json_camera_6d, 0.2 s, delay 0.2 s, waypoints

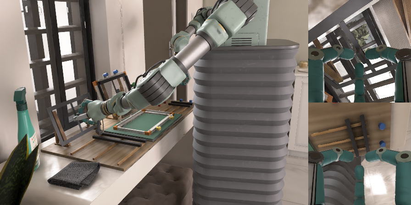R 145 -98 1617, 3 96 28, 93 -13 35, 24, tips 0 -20 133, 17 10 133, -17 10 132. L -322 60 1242, -83 24 50, -44 27 -86, 24, tips 0 20 133, 17 -10 133, -17 -10 132. Base. Camera 504, -3 -96 -28
{"right": {"position": [0.145, -0.098, 1.617], "rotation": [-0.370, -0.248, 0.896, 0.929, -0.133, 0.346], "gripper": 0.024, "thumb": [0.000, -0.020, 0.133], "index": [0.017, 0.010, 0.133], "middle": [-0.017, 0.010, 0.132]}, "left": {"position": [-0.322, 0.060, 1.242], "rotation": [0.337, 0.934, 0.120, -0.438, 0.268, -0.858], "gripper": 0.024, "thumb": [0.000, 0.020, 0.133], "index": [0.017, -0.010, 0.133], "middle": [-0.017, -0.010, 0.132]}, "base": [0.000, 0.000, 0.000]}

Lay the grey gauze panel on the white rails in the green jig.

{"right": {"position": [0.145, -0.098, 1.616], "rotation": [-0.369, -0.249, 0.895, 0.929, -0.134, 0.346], "gripper": 0.024, "thumb": [0.000, -0.020, 0.133], "index": [0.018, 0.010, 0.133], "middle": [-0.017, 0.009, 0.132]}, "left": {"position": [-0.323, 0.061, 1.243], "rotation": [0.330, 0.937, 0.115, -0.438, 0.260, -0.861], "gripper": 0.013, "thumb": [0.000, 0.014, 0.133], "index": [0.012, -0.007, 0.133], "middle": [-0.013, -0.007, 0.132]}, "base": [0.000, 0.000, 0.001]}
